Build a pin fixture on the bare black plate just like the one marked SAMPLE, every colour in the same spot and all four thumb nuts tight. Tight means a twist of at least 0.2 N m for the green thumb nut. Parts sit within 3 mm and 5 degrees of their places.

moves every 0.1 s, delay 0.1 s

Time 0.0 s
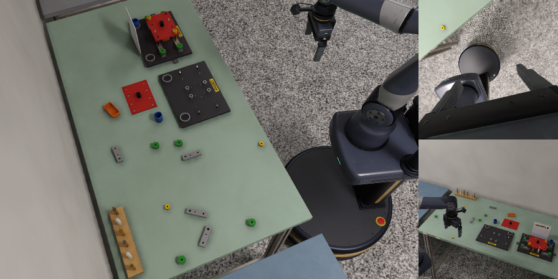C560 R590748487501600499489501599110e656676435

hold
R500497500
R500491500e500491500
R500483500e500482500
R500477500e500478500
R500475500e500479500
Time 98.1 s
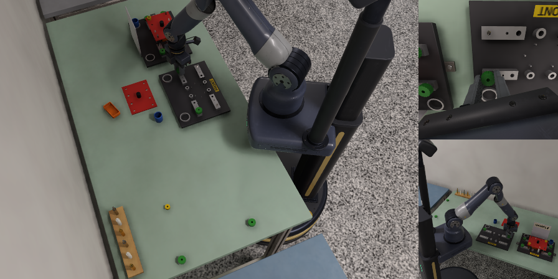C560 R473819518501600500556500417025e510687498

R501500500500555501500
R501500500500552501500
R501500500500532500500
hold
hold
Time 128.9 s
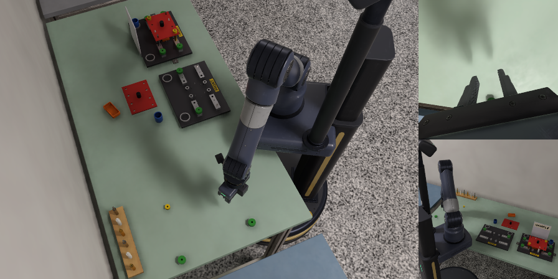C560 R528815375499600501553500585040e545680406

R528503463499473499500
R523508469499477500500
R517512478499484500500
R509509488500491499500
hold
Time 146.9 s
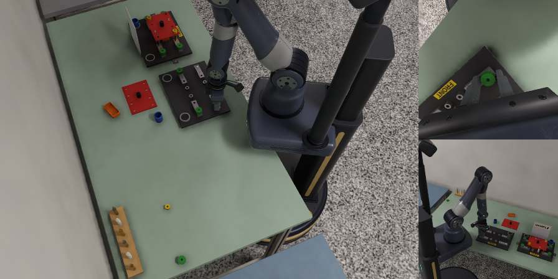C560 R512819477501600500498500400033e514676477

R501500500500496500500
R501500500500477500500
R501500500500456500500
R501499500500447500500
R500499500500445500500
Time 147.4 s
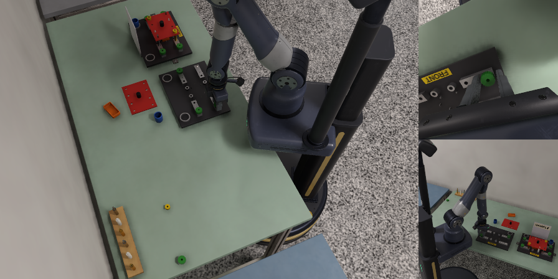C560 R512819476501600500541500409033e514676477

R500500500500445500500
R501500501500444500500
R501500501500445500500
R500500500500446500500
R500500500500445500500
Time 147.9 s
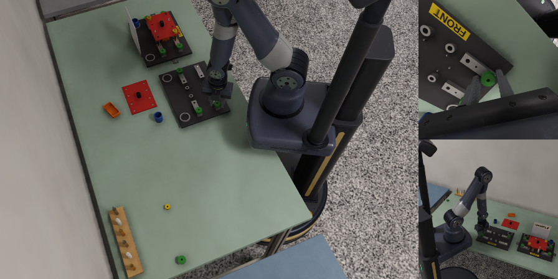C560 R512819477501600500599499490033e514676477

R501499500500445500500
R501499500500445500500
R500500500500446500500
R500500500500446500500
R501500501500445500500
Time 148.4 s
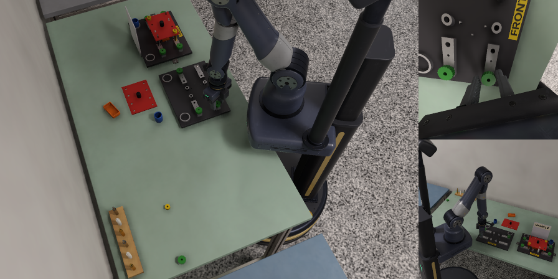C560 R512819476501600500559500581033e514676477

R501500501500445500500
R501500500500444500500
R500499500500445500500
R500499500500445500500
R500500500500445500500
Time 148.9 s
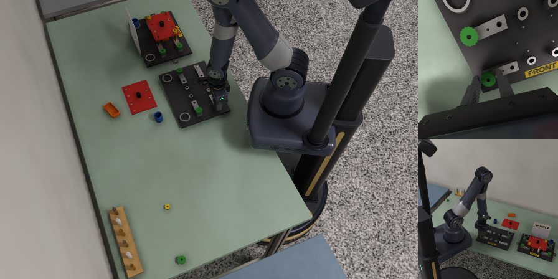C560 R512819477501600499459501591033e514676477

R501500500500446500500
R501500501500445501500
R501499501500444501500
R501500500501446500500
R500500500501446500500
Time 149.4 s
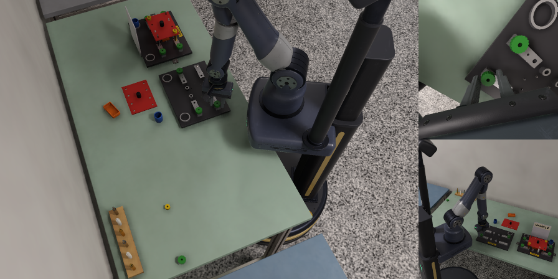C560 R512819477500600499401501511033e515676477

R500500500500445500500
R500499501500445500500
R501499500500445500500
R501500500500449500500
R501500500500469500500
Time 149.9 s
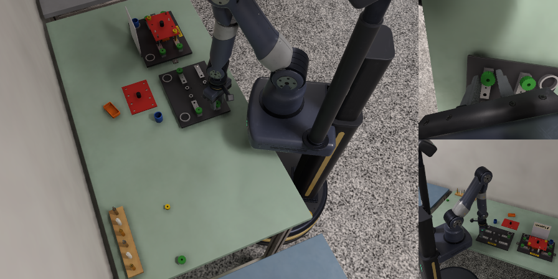C560 R512819476501600500440500420033e514676477

R500500500500488500500
hold
R500500501500501500487
hold
R501499500
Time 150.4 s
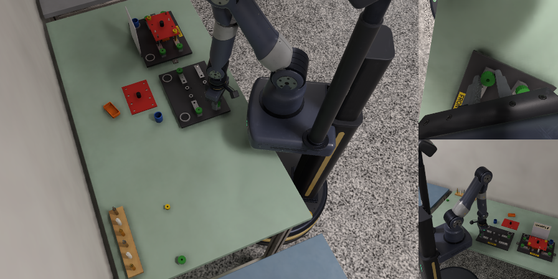C560 R512819477501600500456500410026e514676477

hold
R501499500500503500500
R501499500500523500494
R501499500500544500500
R501499500500553500500
R501499500500555500500
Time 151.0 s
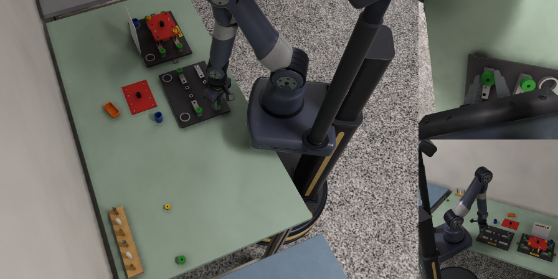C560 R512819477501600500421501438025e514676477

R501499499500555501500
R500499499500555501500
R500499499499555500500
R500499499499554500500
R500499500500554500500
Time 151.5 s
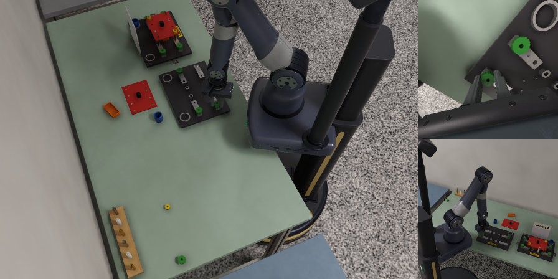C560 R512819477501600500404501527025e514676477

R500499500500555500500
R500499500500555500500
R500499500500555500500
R500500500500554500500
R500500500500555501500
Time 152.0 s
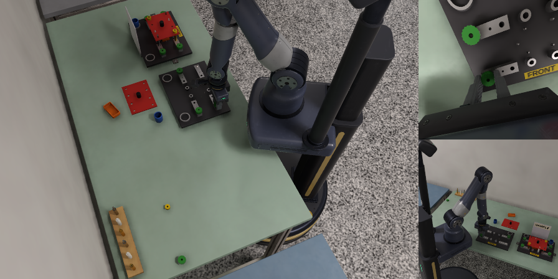C560 R512820477501600500475500597025e514676477

R500499500500555501500
R500499500500555500500
R500499500499556500500
R500499500500555500500
R500500500500555500500
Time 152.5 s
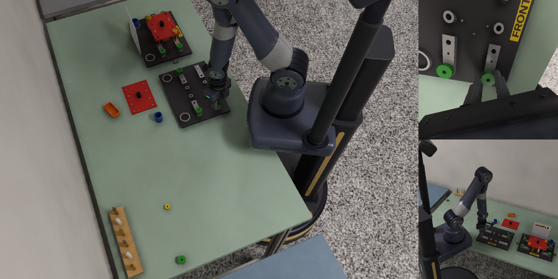C560 R512820477501600500571500570025e514676477

R500500500500555501500
R500500500500555501500
R500500500500555500500
R500500500500555500500
R500500500500554500500
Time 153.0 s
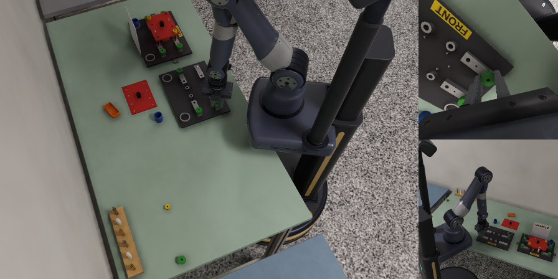C560 R512820477501600500593499463025e514676477

R500500500500554500500
R501500500500555500500
R501500500500555500500
R501500500500552500500
R501499500500532500500
